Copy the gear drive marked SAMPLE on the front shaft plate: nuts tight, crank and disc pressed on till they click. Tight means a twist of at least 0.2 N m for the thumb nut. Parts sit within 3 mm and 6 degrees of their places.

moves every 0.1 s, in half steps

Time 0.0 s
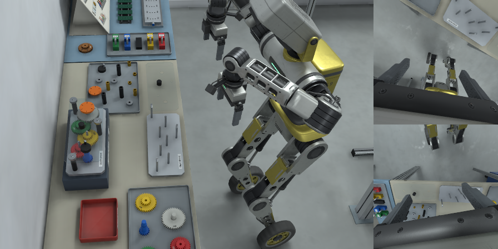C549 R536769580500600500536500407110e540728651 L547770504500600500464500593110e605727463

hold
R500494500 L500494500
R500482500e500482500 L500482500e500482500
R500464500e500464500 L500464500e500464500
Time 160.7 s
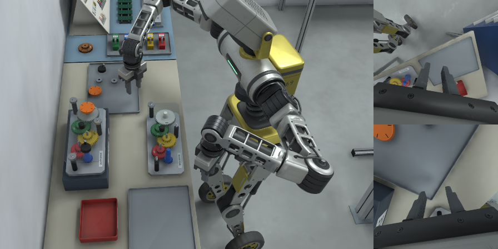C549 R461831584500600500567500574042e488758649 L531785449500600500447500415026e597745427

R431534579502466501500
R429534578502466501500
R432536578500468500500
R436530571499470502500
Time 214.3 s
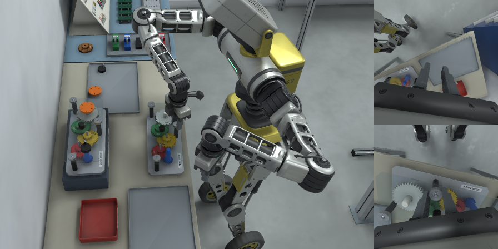C549 R506829537500600500553500415026e472753597 L531785449500600500447500415026e598743426

hold
R500500500500524500500e500492500
R500500500500568500500
R500500500500598500500
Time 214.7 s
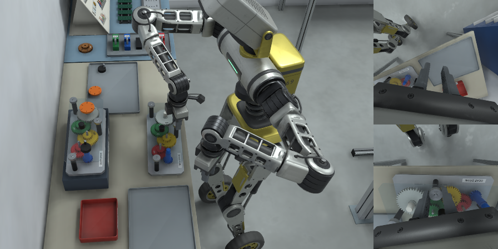C549 R506829537500600500533500406026e472753597 L531785449500600500447500415026e598744426

R500500500500608500500
R500500500500610500500
R500500500500610500500
R500500500500610500500e498508506
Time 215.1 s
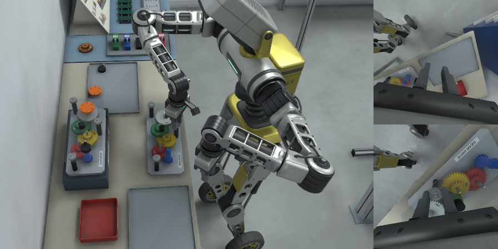C549 R506829537500600500446500416026e472756597 L531785449500600500447500415026e598744426

R500500500500610500500
R500500500500608500500
R500500500500608500500
R500500500500610500500e499504502
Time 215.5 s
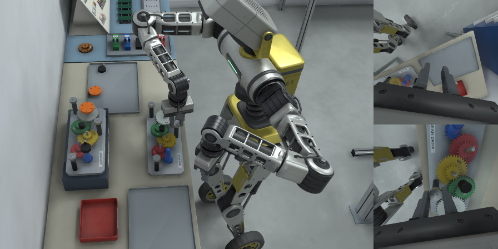C549 R506829537500600500405500470026e472758598 L531785449500600500447500415026e598744426

R499500502500610500500
R499500502500610500500
R499500502502610501500
R500500500502610501500
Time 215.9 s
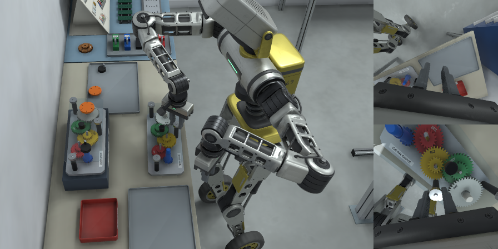C549 R506829537500600500418500557026e472760599 L531785449500600500447500415026e598744426

R500500500500610500500
R500500500500610500500e500508504
R500500500500608500500
R500500500500608500500
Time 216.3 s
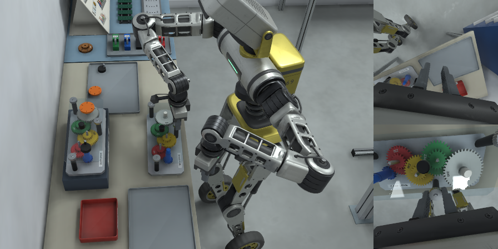C549 R506829537500600500475500597026e472762599 L531785449500600500447500415026e598744426

R500500500500610500500
R500500500500610500500e501510503
R500500500500610500500
R500500500500586500500
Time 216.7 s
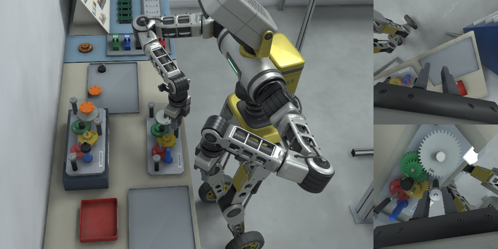C549 R506829537500600500559500580026e472765600 L531785449500600500447500415026e598744426

R500500500500542500500
hold
hold
R500500500500500500512
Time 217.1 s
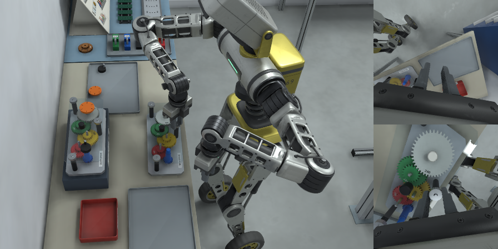C549 R506829537500600500567500574026e472766600 L531785449500600500447500415026e598744426

hold
hold
hold
R500500500500492500500
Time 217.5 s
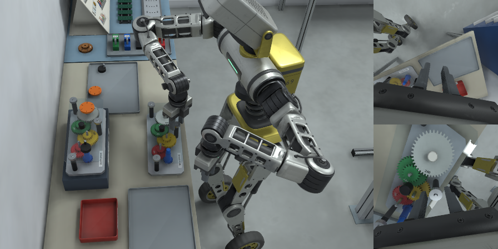C549 R506829537500600500567500574038e472766600 L531785449500600500447500415026e598744426

R500500500500456500500
R500500500500416500500
R500500500500396500500e500482493
R500500500500390500500
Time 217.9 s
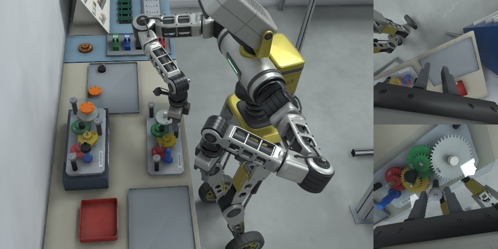C549 R506829537500600500522500597038e472764600 L531785449500600500447500415026e598744426

R500500500500390500500
R500500500500392500500
R500500500500392500500
R500500500500390500500e498484499
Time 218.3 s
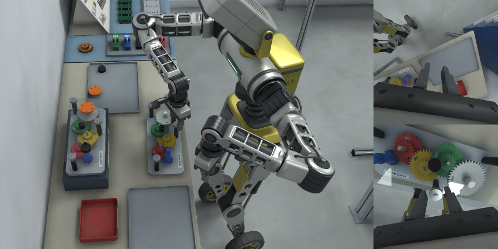C549 R506829537500600500437500578038e472761599 L531785449500600500447500415026e598744426

R500500500500390500500
R500500500500392500500
R500500500500392500500
R500500500500390500500
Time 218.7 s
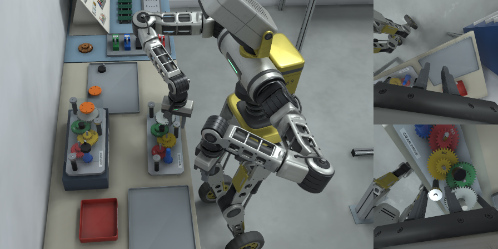C549 R506829537500600500402500519038e472759598 L531785449500600500447500415026e598744426

R500500500500390500500e498486499
R500500500500392500500
R500500500500392500500
R500500500500392500500
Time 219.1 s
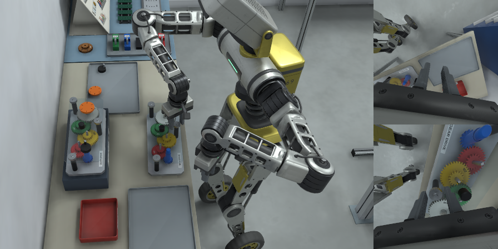C549 R506829537500600500418500442038e472756598 L531785449500600500447500415026e598744426

R500498500500390500500
R500500500501390498500e500486496
R500500500501392498500
R500500500500392500500
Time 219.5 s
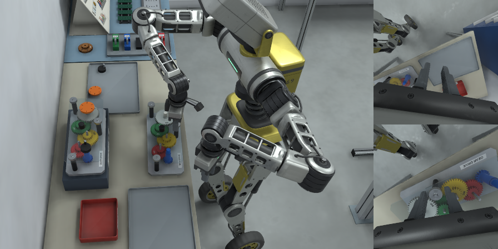C549 R506829537500600500495500400038e472754597 L531785449500600500447500415026e598743426

R500500500500390500500
R500500500500398500500
R500500500500436500500
R500500500500476500500
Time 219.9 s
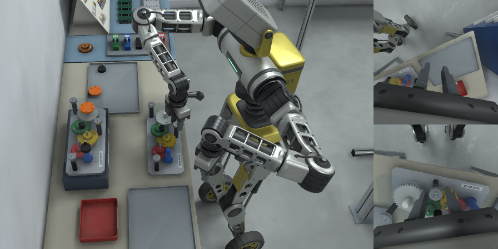C549 R506829537500600500551500414038e472753597 L531785449500600500447500415026e598743426

hold
hold
R500500500500502500462
hold
R499500502500500500500
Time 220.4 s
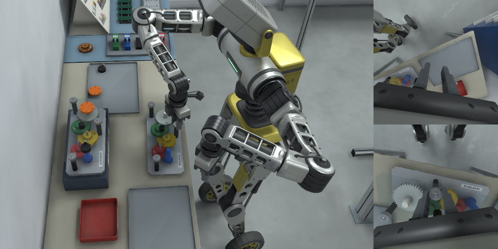C549 R506829537500600500551500414026e472753597 L531785449500600500447500415026e598743426

hold
R500500500500508500500
R500500500500544500500
R500500500500584500500e500502500
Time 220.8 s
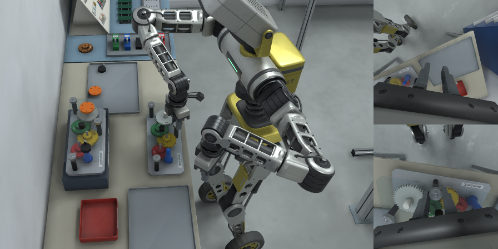C549 R506829537500600500546500411026e472753597 L531785449500600500447500415026e598743426

R500500500500604500500
R500500500500608500500
R500500500500610500500
R500500500500610500500e500506504
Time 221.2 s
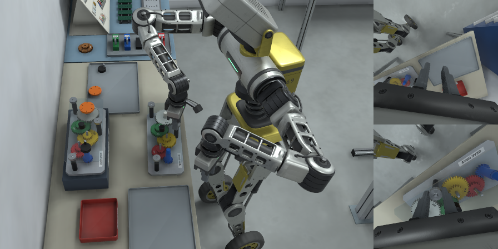C549 R506829537500600500463500407026e472755597 L531785449500600500447500415026e598743426

R500500500500610500500
R500500500500610500500
R500500500500608500500
R500500500500608500500
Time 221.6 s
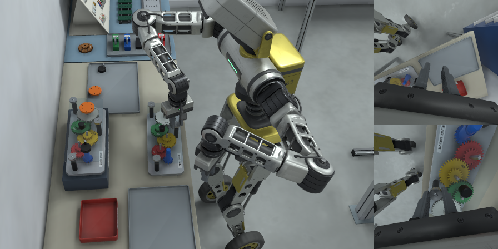C549 R506829537500600500407500462026e472757598 L531784449500600500447500415026e598744426

R500500500500610500500e501504498
R500500500500610500500
R500500500500608500500
R500500500500608500500
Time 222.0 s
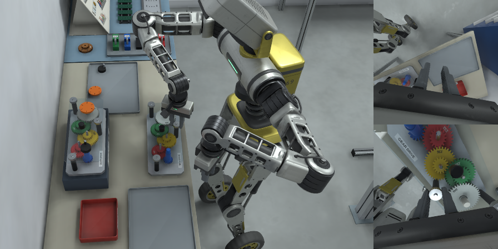C549 R506829537500600500408500540026e472759599 L531785449500600500447500415026e598744426

R500500500500610500500
R500500500500610500500
R500500500500610500500e501506498
R500500500500610500500
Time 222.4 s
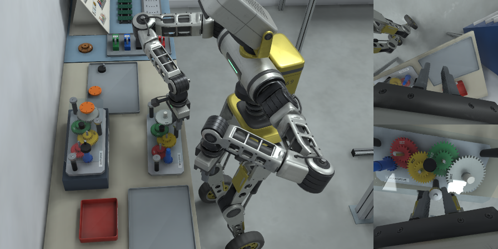C549 R506829537500600500466500594026e472762599 L531785449500600500447500415026e598744426

R500500500500608500500
R499500502500608500500
R499500502501610498500
R499500502501602498500
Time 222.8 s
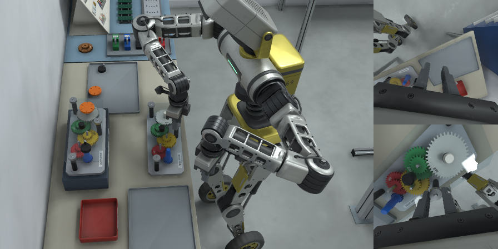C549 R506829537500600500544500590026e472765600 L531785449500600500447500415026e598744426

R499500502500564500500
R499500502502524501500
hold
hold
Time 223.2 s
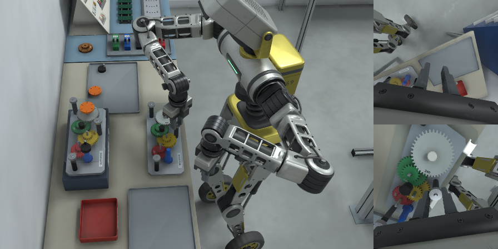C549 R506829537500600500568500574026e472766600 L531785449500600500447500415026e598744426

R499500502500500500512
hold
hold
hold
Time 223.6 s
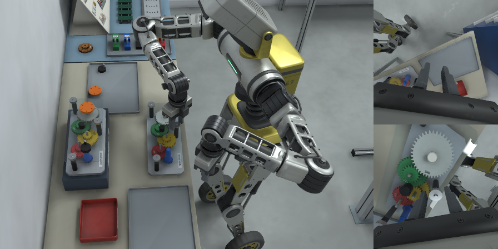C549 R506829537500600500568500573038e472766601 L531785449500600500447500415026e597744427

R501500498500492500500
R501500498500456500500
R500500500500416500500e500480493
R500500500500396500500
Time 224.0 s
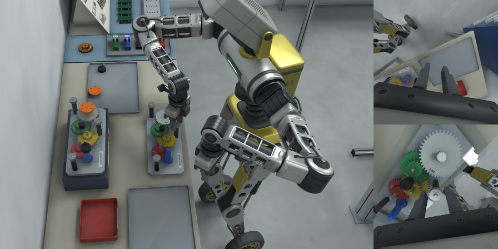C549 R506829537500600500550500586038e472764600 L531785449500600500447500415026e598744426

R500500500500392500500
R500500500500390500500
R500500500500390500500
R500500500500392500500
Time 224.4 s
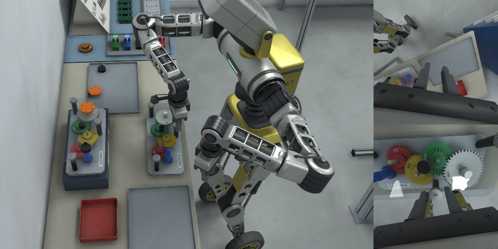C549 R506829537500600500464500593038e472762599 L531785449500600500447500415026e598744426

R500500500500392500500e498484499
R500500500500392500500
R500500500500392500500
R500500500500392500500
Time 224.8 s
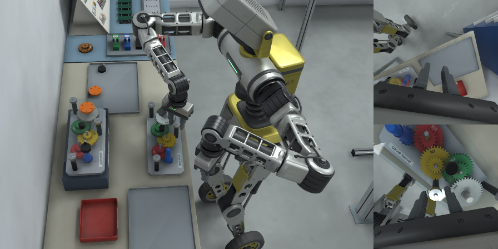C549 R506829537500600500408500539038e472759598 L531785449500600500447500415026e598744426

R500500500500392500500
R500500500500392500500e500482496
R500500500500392500500
R500500500500392500500
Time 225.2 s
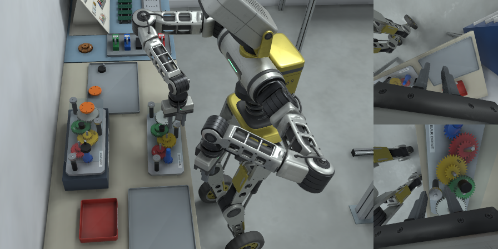C549 R506829537500600500408500462038e472756598 L531785449500600500447500415026e598744426

R500500500501392498500
R500500500501392498500
R500500500500392500500
R500500500498392499500
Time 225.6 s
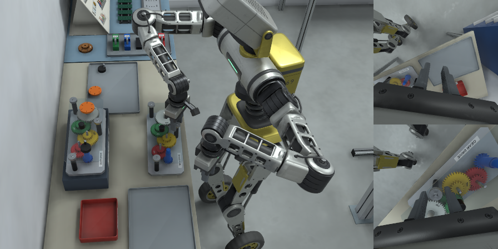C549 R506829537500600500463500407038e472755597 L531785449500600500447500415026e598744426

R500500500498392499500e501484498
R500500500500392500500
R500500500500398500500
R500498500500436500500
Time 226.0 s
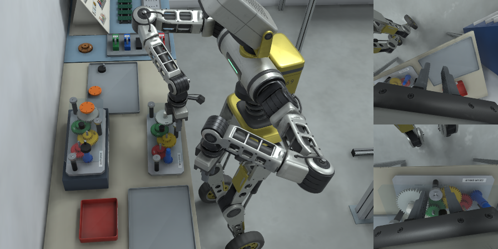C549 R506829537500600500531500405038e472753597 L531785449500600500447500415026e598744426

R499498502500476500500
R500500500
hold
R500500500500500500462
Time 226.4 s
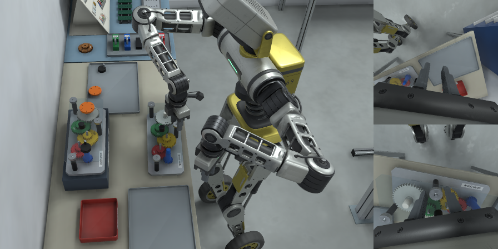C549 R506829537500600500549500413038e472752597 L531785449500600500447500415026e598744426

R500500500
hold
hold
R500500500500508500500
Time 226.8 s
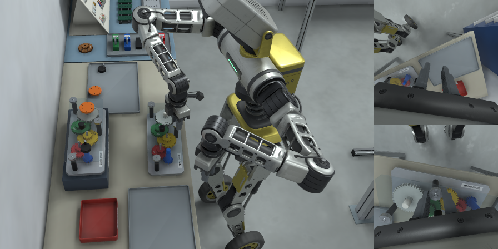C549 R506829537500600500549500413026e472752597 L531785449500600500447500415026e598744426

R500500500500544500500
R500500500500584500500
R500500500500602500500
R500500500500606500500
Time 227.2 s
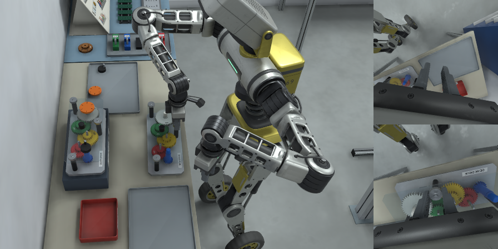C549 R506829537500600500501500400026e472754597 L531785449500600500447500415026e598744426

R500500500500606500500e501504498
R500500500500606500500
R500500500500606500500
R500500500500606500500
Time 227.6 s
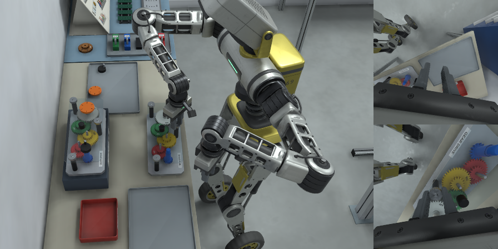C549 R506829537500600500430500429026e472756598 L531785449500600500447500415026e598744426

R500500500500606500500
R500500500500606500500
R500500500500606500500e500504500
R500500500500608500500
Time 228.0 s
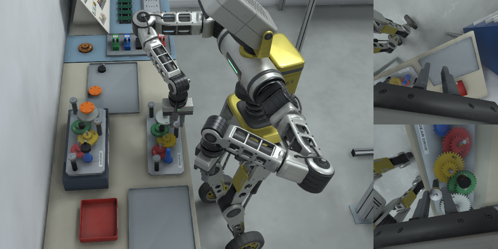C549 R506829537500600500401500489026e472758598 L531785449500600500447500415026e598744426

R500500500500608500500
R500500500500606500500
R500500500500606500500
R500500500500606500500e500510504
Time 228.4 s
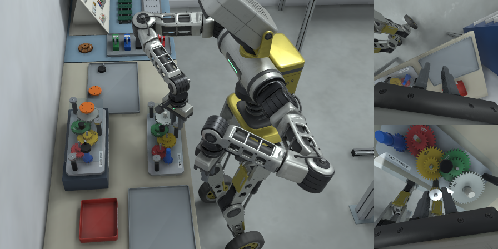C549 R506829537500600500422500562026e472761599 L531785449500600500447500415026e598744426

R500500500500606500500
R500500500500600500500
R500500500500564500500
R500500500500526500500
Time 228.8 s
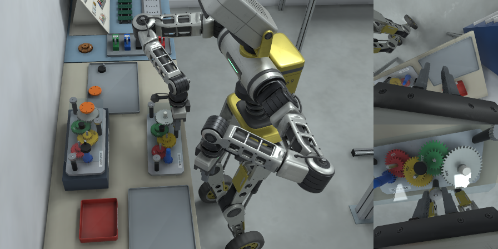C549 R506829537500600500485500599026e472763599 L531785449500600500447500415026e598743426

hold
hold
R500500500500540500500e499500502
R500500500500580500500
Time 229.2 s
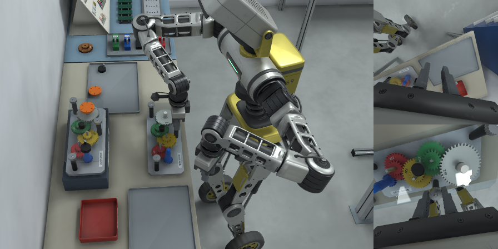C549 R506829537500600500498500600026e472763599 L531785449500600500447500415026e598744426

R500500500500596500500
R500500500500592500500
R500500500500560500500
hold
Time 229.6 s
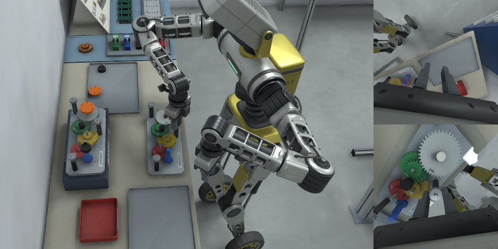C549 R506829537500600500554500584027e472766600 L531785449500600500447500415026e598744426

hold
hold
R500500500500502500524
Re499492497
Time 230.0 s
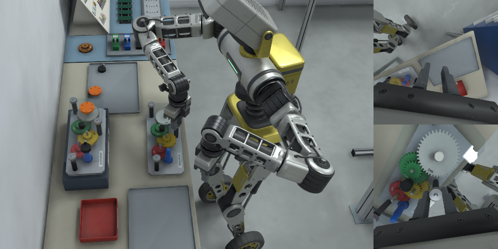C549 R506829537500600500556500583041e472766600 L531785449500600500447500415026e598744426

hold
R500500500
R498492503
R492478509
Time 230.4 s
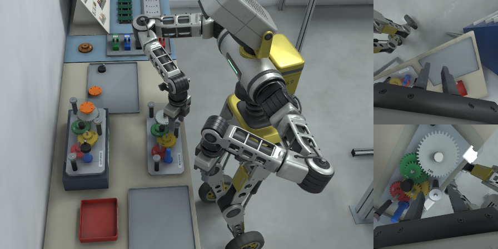C549 R506828537500600500556500583050e472764600 L531785449500600500447500415026e598744426

R479470522
R463470540500502500500
R447480559
R434494572500504500500
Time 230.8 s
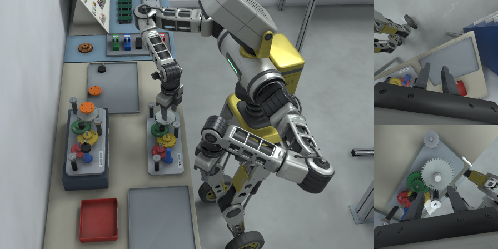C549 R499823545500600500557500582050e472761612 L531785449500600500447500415026e598744426

R428504577
R425508581500504500500
R427510582e536492593
R428510580502504501500
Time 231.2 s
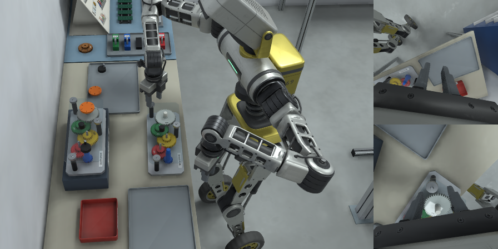C549 R481825564500600499559500581050e479760634 L531785449500600500447500415026e598744426

R427510579502504501500
R427514579500504500500
R425514581500504500500
R427514579502504501500
